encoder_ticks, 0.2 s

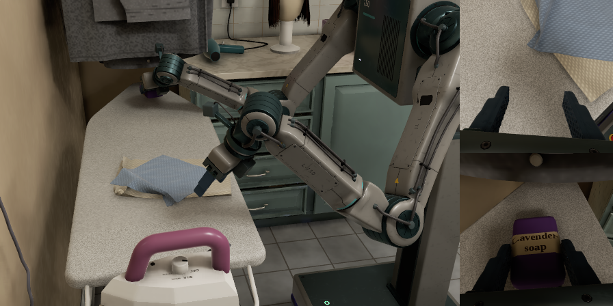R joints 36 2 82 -51 -92 58, 709 -422 932, 24 -80 -55, -96 -29 0, 56. L joints 30 24 106 49 -104 -26, 628 295 963, 39 -39 -83, -71 -70 0, 61. Torso joints 719. Camera 764 1209 1482, -17 -88 -44, -98 19 0
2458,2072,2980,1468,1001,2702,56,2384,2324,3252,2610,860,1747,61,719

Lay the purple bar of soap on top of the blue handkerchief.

2424,2036,3055,1583,1149,2513,50,2384,2324,3252,2610,860,1747,61,719
